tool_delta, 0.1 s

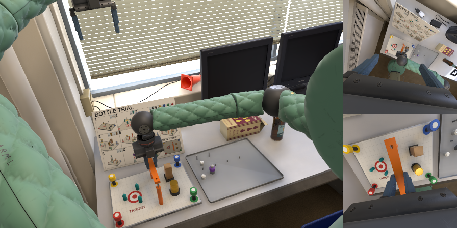R -147 684 700, 0 100 0, 95 0 30, 21. L -255 171 804, 0 100 0, 89 0 46, 110. Base. Camera 1585, -5 54 84, 100 10 0

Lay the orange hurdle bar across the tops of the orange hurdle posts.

R501500505501500500488 L500501500500500500500 B500500500
